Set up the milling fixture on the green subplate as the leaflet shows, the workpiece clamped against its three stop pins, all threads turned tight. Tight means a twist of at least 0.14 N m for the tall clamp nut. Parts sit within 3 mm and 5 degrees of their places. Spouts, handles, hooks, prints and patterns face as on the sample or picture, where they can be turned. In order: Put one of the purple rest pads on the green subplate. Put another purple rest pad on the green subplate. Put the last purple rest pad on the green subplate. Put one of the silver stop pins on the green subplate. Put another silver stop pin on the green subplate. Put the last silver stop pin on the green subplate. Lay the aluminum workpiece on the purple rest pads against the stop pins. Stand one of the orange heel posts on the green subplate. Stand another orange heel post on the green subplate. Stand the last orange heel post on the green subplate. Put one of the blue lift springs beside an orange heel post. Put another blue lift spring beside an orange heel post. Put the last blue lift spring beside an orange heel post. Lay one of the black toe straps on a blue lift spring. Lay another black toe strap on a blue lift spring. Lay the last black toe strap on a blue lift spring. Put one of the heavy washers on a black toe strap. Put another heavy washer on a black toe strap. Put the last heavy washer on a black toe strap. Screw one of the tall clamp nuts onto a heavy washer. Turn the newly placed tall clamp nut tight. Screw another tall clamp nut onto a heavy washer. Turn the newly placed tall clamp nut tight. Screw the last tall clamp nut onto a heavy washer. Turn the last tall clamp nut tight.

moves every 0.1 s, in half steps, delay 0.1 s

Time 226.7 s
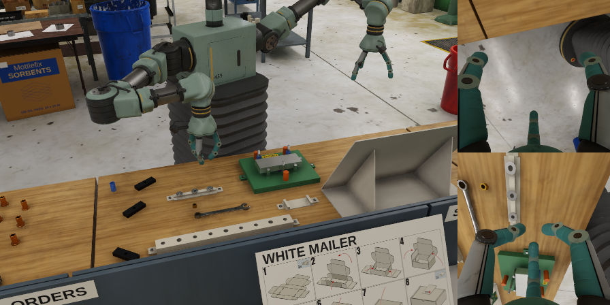C531 R476665527499600493518507598030t500477647i520512646m480511646e406608512 L633632623500600500417500444142t500582647i571459647m429459647e606559687

R363502476503500500500
R362502483503500500500
R362500490503500500500
R362500490503500500500
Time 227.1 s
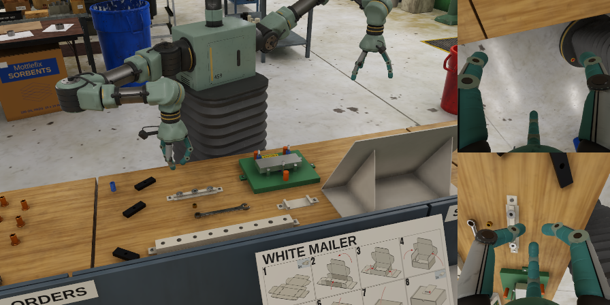C531 R450666521499600496518504598030t500477647i520512646m480511646e380606528 L632632623500600500417500444142t500582647i571459647m429459647e606559687

R360500491503500500500
R362502490503500500500e420488621
R365502492503500500500
R369502494503500500500
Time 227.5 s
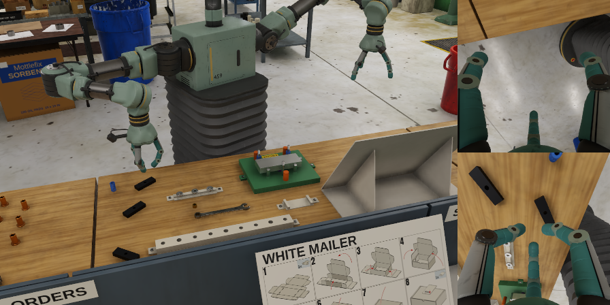C531 R430666520500600497518503598030t500477647i520512646m480511646e363603550 L632632623500600500417500444142t500582647i571459647m429459647e606559687

R382502494503500500500
R402504495
R424514496502500501500
R447528497
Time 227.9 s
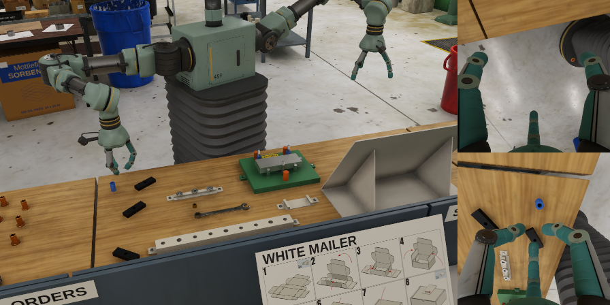C531 R407667518501600499518500598030t500477647i520512646m480511646e355601567 L632632623500600500417500444142t500582647i571459647m429459647e606559687

R467540498
R484544500
R493536502
hold
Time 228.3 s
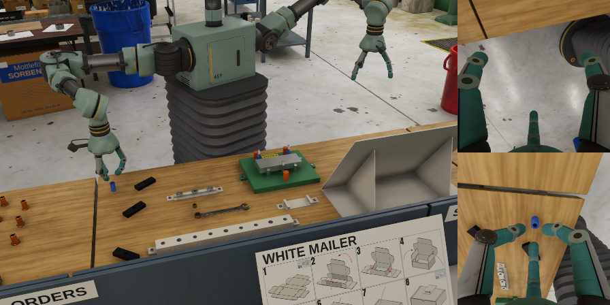C531 R400672517500600500518500598030t500477647i520512646m480511646e354600570 L632632623500600500417500444142t500582647i571459647m429459647e606559686

hold
hold
R500498503
hold
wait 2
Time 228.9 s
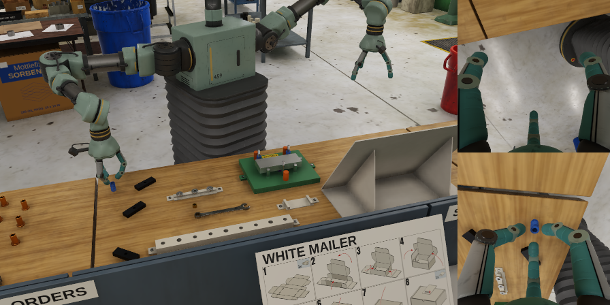C531 R399676518500600500518500598030t500477647i520512646m480511646e354600569 L632632623500600500417500444142t500582647i571459647m429459647e606559687

R502498501
hold
R503498503
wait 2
R499498502
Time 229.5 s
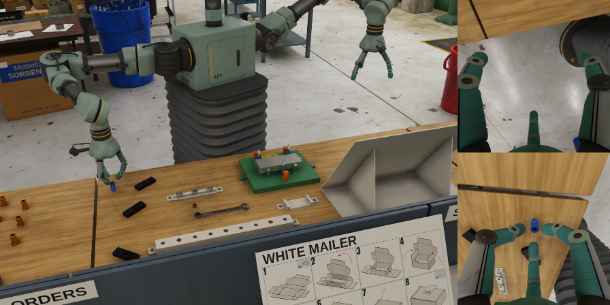C531 R400676518500600500518500598030t500477647i520512646m480511646e355600569 L632632623500600500417500444142t500582647i571459647m429459647e606559687

hold
R499500502
R497508503
R499518504e501510496
R498522506
R499520504
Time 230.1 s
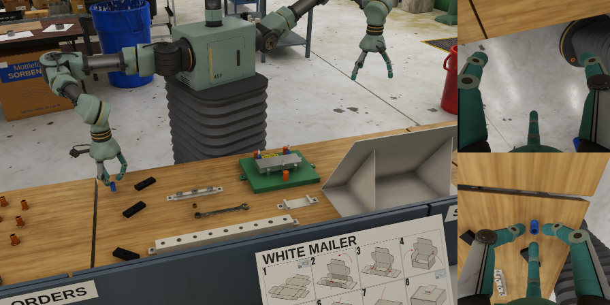C531 R400678518500600500518500598030t500477647i520512646m480511646e355601569 L632632623500600500417500444142t500582647i571459647m429459647e606559687

R497518503
R499516502
R499512502
hold
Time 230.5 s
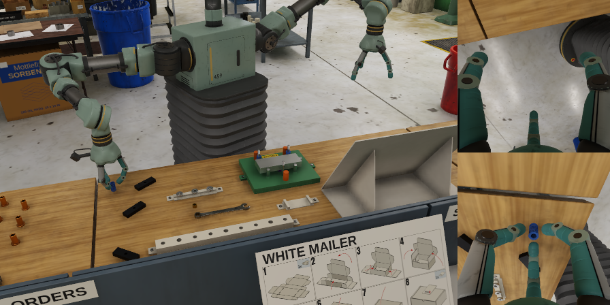C531 R400681518500600500518500598030t500477647i520512646m480511646e355602569 L632632623500600500417500444142t500582647i571459647m429459647e606559687

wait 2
Rt500504500i497498500m503498500
Rt500505500m504498500
Rt500505500i497498500
Rt500505500i496498500m504498500
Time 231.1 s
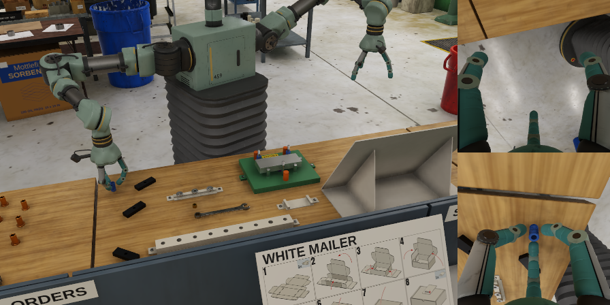C531 R400682518500600500518500598025t500480647i518511646m482510646e355602568 L632632623500600500417500444142t500582647i571459647m429459647e606559687

Rt500505500i496498500m504498500
Rt500505500i496498500m504498500
Rt500505500i496498500m504498500
Rt500505500i496498500m504497500
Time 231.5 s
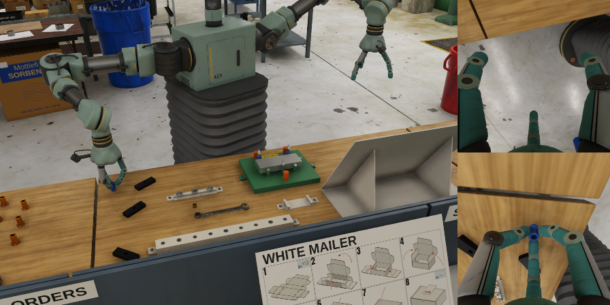C531 R400682518500600500518500598015t500485647i514508646m486508647e355602568 L632632623500600500417500444142t500582647i571459647m429459647e606559687

Rt500502499i498499499m502498499
Rt500504497i494496496m506496496
Rt500507495i490494494m511494493
Rt500509495i490493494m511494493
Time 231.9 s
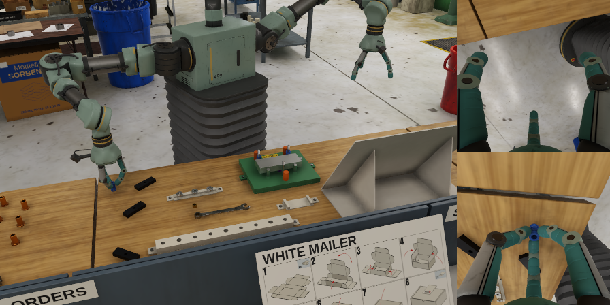C531 R400682518500600500518500598013t500487647i513508646m487508647e355602568 L632632623500600500417500444142t500582647i571459647m429459647e606559687

Ri491494495
Rm510494495
hold
hold
